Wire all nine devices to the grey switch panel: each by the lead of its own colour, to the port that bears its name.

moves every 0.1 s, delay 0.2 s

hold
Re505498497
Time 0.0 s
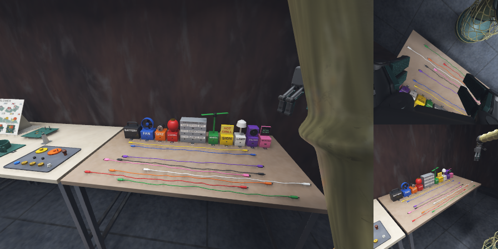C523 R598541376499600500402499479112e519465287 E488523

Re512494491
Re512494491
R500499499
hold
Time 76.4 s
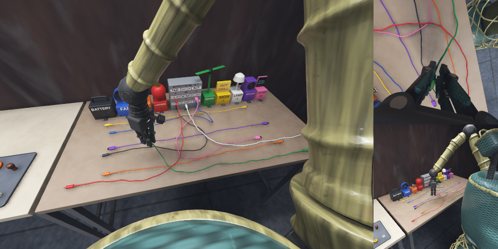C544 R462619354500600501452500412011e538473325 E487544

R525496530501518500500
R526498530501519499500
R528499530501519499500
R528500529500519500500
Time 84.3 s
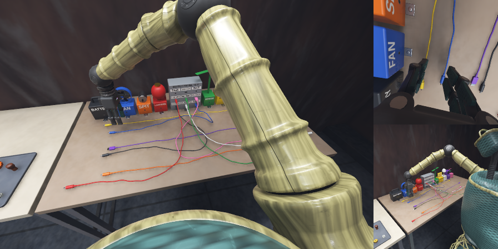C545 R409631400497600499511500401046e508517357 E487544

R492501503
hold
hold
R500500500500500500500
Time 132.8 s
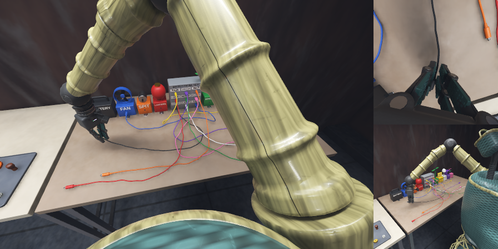C544 R403630368497600502446500416011e496500339 E487544

R489500511501518500500e492508501
R490501511500518500500e496511507
R490501512500518501500e497512509
R490501513500518501500e497513509
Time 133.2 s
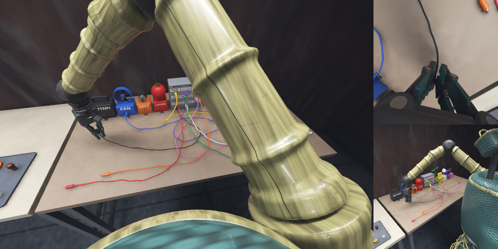C544 R398630373498600503425501434011e491503337 E487544

R491503511500517500500e497515509
R492504512501517500500e496513507
R493505513501518500500e493512505
R492505514500517500500e494515507
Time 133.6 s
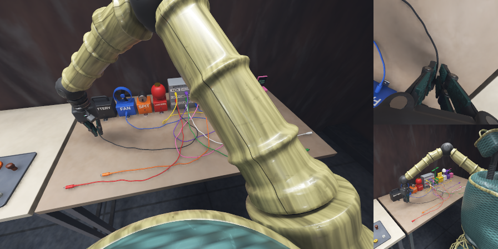C544 R394631379499600504410500457011e490508341 E487544

R491508518500513500500e495520511
R491512523500509501500e496525514
R493515524500505501500e500530519
R495514520e501526516
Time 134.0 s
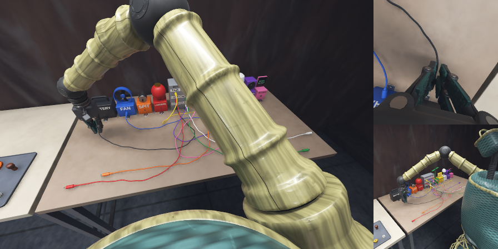C544 R390634386500600504402501478011e488516345 E487544

R498507512501500500500e499513507
hold
hold
hold
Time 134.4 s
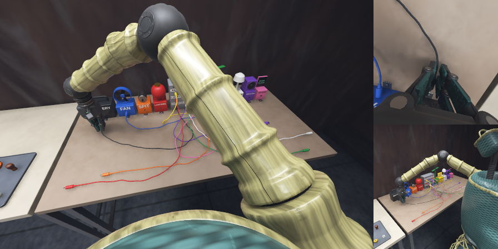C545 R389639393499600504402500481011e488526351 E487544

R499501502
R494500515
R490500527
R491501528
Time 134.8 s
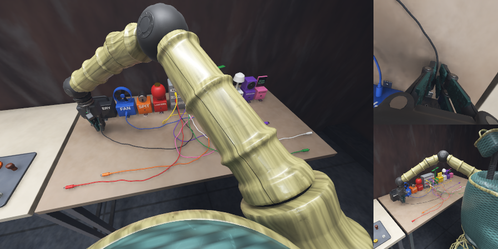C544 R388639394499600504402500481011e487526351 E487544

R495501521
R497499514
R498499509
R498500507503500501500
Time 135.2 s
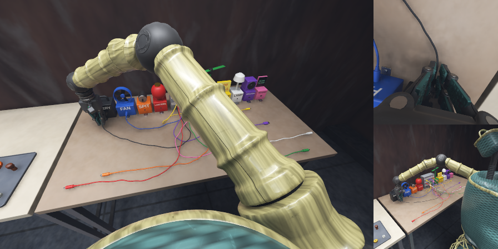C545 R385639405500600504402500481011e484534352 E487544

R498500508505500501500
R498500510505499501500e500500500
R497499512504499501500
hold
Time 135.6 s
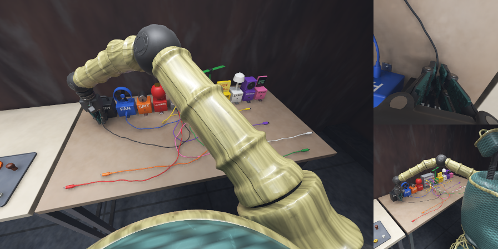C544 R384639408499600507402501481011e483535353 E487544

R498499508503500502500
hold
hold
R500499503
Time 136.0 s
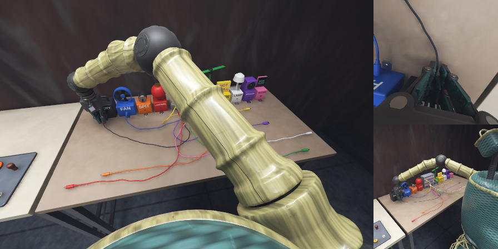C544 R384639409499600509402500481011e483536353 E487544

R501499499
R501499498
hold
hold
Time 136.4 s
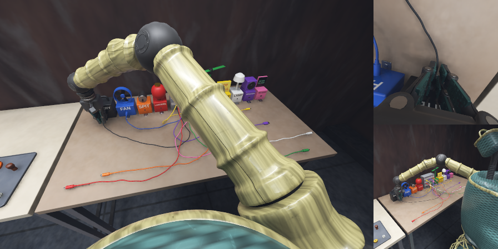C545 R385639408498599510402500481011e484534352 E487544

R500499500500500500500
hold
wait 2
R500499499500500500535
hold
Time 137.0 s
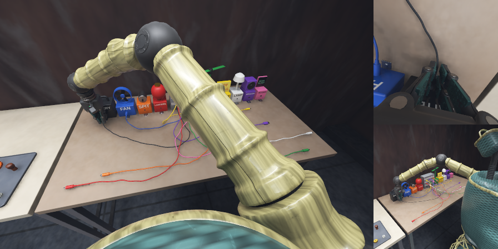C545 R384639408498599510402500481011e484534352 E487544

R501499499501500499500
hold
R500500499500500500500
hold
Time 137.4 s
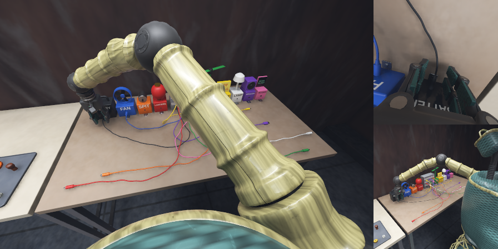C544 R385639408498599511402500481046e484533352 E487544

R501496498
R502488491
R503482483500498500500
R505482476500491500500
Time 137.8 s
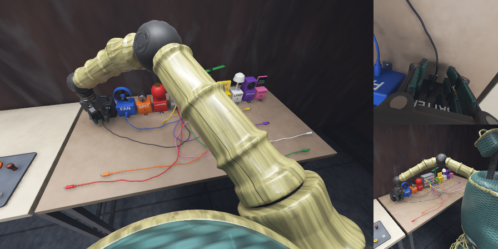C545 R385638407498599511402500481046e484533352 E487544

R506486473499486500500
R506489472499483499500e516483501
R507493471499482499500
R509496470499482499500
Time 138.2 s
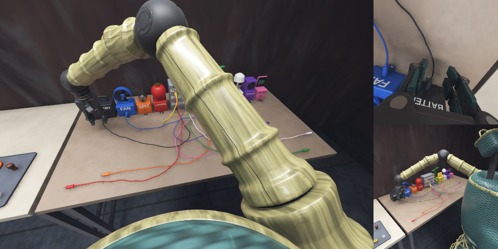C544 R387632398497599510405500469046e488523349 E487544

R512497471498482500500
R513498472498482500500
R515499473499482499500
R515500473499482499500e517493504
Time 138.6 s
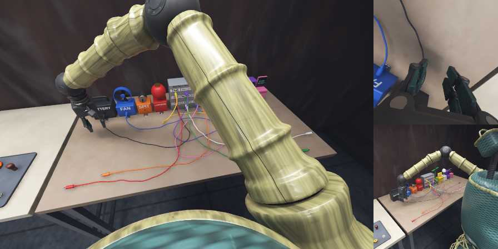C544 R390629385495600508417500445046e495516350 E487544

R515500473499482499500e519495506
R516502474499482499500
R517502474499482499500
R517502473499482499500
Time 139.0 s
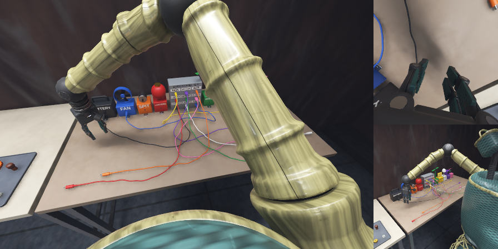C544 R397629373494600506435501424046e502512351 E487544

R517501474499482499500e516497505
R517502475499482499500e515498506
R517502475499482499500e514498505
R517502474499482499500e513498504
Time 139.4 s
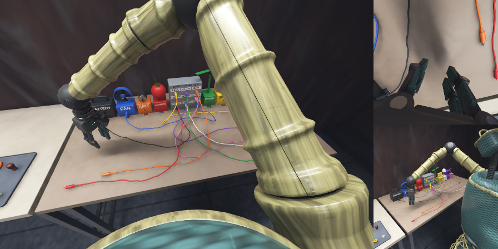C544 R404630362494600504458501409046e509509352 E487544

R517502474500482499500e512498503
R517501474500482499500e511498503
R517502474499482498500e510499503
R517502474499482498500e510499503
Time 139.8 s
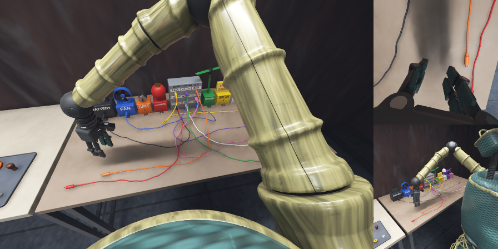C544 R412631351494600502485501401046e515507353 E487544

R517502474500483499500e510499502
R517502475500487499500
R515502479500490499500
R507501488
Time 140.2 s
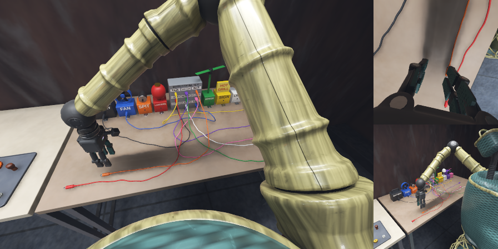C544 R419632339496600501512501401046e519506354 E487544

R502500497499499500500
R500500500
hold
R500504499500500500478
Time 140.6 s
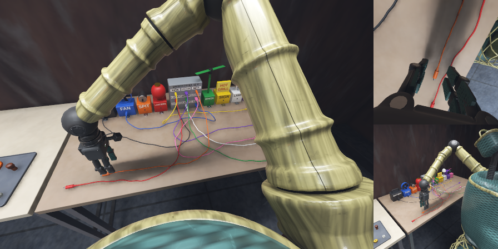C544 R423632334496600500521501402046e520505354 E487544

R500514497500499500500
R500522496500498500500e489510504
R500523496e489511504
R500520497500499500500e489509502
